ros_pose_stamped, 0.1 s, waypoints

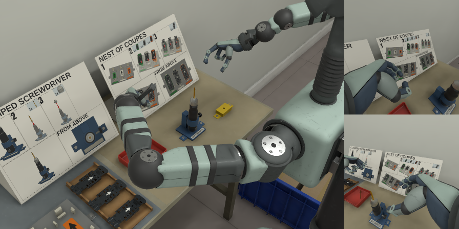R 477 -101 255, 0 71 -70, 100 1 1, 59, tips 12 4 105, 20 75 105, 5 76 105, -8 33 55. L 552 162 209, -13 -70 -71, -99 17 1, 8, tips 14 -25 90, 15 -54 91, 5 -37 62, -8 -34 55. Base. Camera -213 866 1114, 50 -54 -68, -73 -68 1
right_pose: {position: {x: 0.4769, y: -0.1009, z: 0.2552}, orientation: {x: -0.646, y: -0.659, z: -0.274, w: 0.270}}
right_gripper: {position: 0.0591}
right_thumb: {thumb_x: 0.0120, thumb_y: 0.0037, thumb_z: 0.1047}
right_index: {index_x: 0.0203, index_y: 0.0747, index_z: 0.1054}
right_middle: {middle_x: 0.0052, middle_y: 0.0762, middle_z: 0.1053}
right_ring: {ring_x: -0.0084, ring_y: 0.0334, ring_z: 0.0549}
left_pose: {position: {x: 0.5519, y: 0.1621, z: 0.2094}, orientation: {x: 0.597, y: -0.705, z: 0.244, w: 0.295}}
left_gripper: {position: 0.0079}
left_thumb: {thumb_x: 0.0143, thumb_y: -0.0246, thumb_z: 0.0904}
left_index: {index_x: 0.0150, index_y: -0.0538, index_z: 0.0913}
left_middle: {middle_x: 0.0053, middle_y: -0.0365, middle_z: 0.0622}
left_ring: {ring_x: -0.0082, ring_y: -0.0339, ring_z: 0.0551}
base: {forward: 0.0000, left: 0.0000, turn_left: 0.000}

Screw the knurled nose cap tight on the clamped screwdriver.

right_pose: {position: {x: 0.4769, y: -0.1092, z: 0.2630}, orientation: {x: -0.643, y: -0.663, z: -0.272, w: 0.270}}
right_gripper: {position: 0.0603}
right_thumb: {thumb_x: 0.0122, thumb_y: 0.0029, thumb_z: 0.1048}
right_index: {index_x: 0.0203, index_y: 0.0753, index_z: 0.1054}
right_middle: {middle_x: 0.0050, middle_y: 0.0763, middle_z: 0.1055}
right_ring: {ring_x: -0.0085, ring_y: 0.0338, ring_z: 0.0546}
left_pose: {position: {x: 0.5523, y: 0.1626, z: 0.2087}, orientation: {x: 0.596, y: -0.707, z: 0.244, w: 0.293}}
left_gripper: {position: 0.0086}
left_thumb: {thumb_x: 0.0144, thumb_y: -0.0244, thumb_z: 0.0903}
left_index: {index_x: 0.0149, index_y: -0.0537, index_z: 0.0913}
left_middle: {middle_x: 0.0053, middle_y: -0.0368, middle_z: 0.0614}
left_ring: {ring_x: -0.0082, ring_y: -0.0342, ring_z: 0.0549}
base: {forward: -0.0004, left: 0.0004, turn_left: 0.000}
